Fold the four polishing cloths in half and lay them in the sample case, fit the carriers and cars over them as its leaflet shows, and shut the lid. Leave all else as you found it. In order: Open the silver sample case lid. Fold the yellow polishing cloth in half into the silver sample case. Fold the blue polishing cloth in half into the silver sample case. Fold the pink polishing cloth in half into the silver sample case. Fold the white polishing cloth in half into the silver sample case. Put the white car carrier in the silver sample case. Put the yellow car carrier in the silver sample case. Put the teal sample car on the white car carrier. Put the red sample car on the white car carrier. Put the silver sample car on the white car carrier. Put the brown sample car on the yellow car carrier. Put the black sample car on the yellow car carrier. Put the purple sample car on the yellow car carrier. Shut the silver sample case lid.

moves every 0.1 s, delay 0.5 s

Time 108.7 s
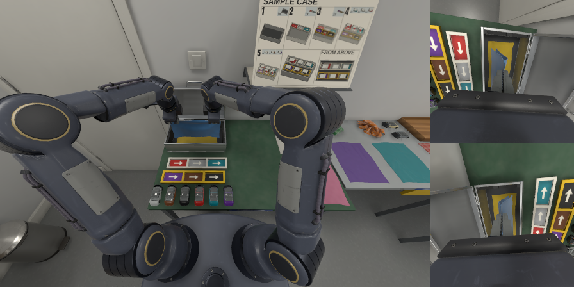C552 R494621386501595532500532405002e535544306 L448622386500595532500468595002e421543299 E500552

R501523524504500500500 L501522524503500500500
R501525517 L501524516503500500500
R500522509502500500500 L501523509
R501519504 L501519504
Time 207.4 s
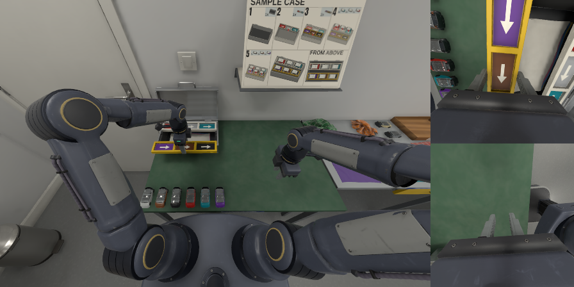C552 R562638322500600500500500400030e577533260 L458647367500600500500500600065e428546307 E500552

L500505516
L500505509
L500505504
hold
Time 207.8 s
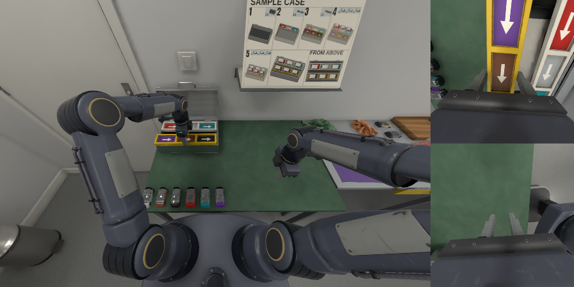C552 R562638322500600500500500400030e577533260 L458648380500600500500500600065e431553315 E500552

hold
hold
hold
hold
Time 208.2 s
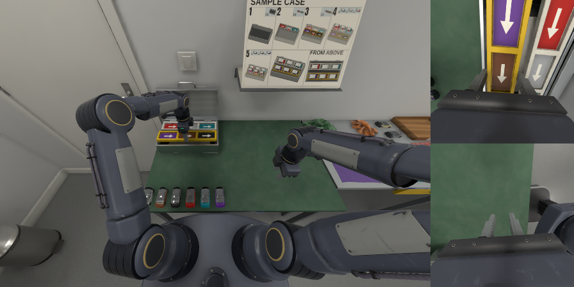C552 R562638322500600500500500400030e576533260 L458650385500600501500499600065e432557319 E500552

L500500499
L500501499
L500502498499500500500
L499502498499500501500
L499503499
L500503499
L500503499
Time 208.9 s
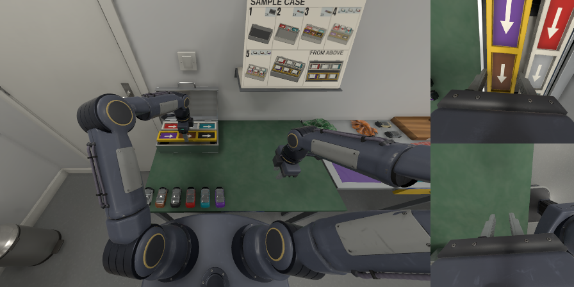C552 R562638322500600500500500400030e576533260 L458651385500600501500499600065e432557319 E500552

L500502499
L500502499
L500503499
L499503499
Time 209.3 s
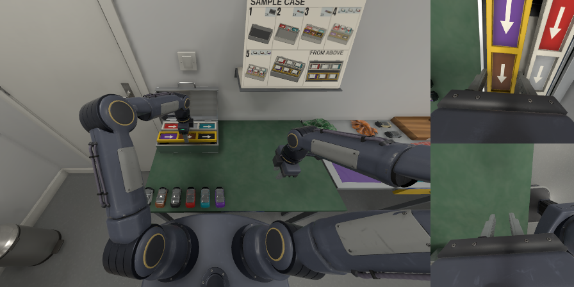C552 R562638322500600500500500400030e576533260 L458652385499600500500500600065e432558320 E500552

L499503499
L500502499
L500499499
hold
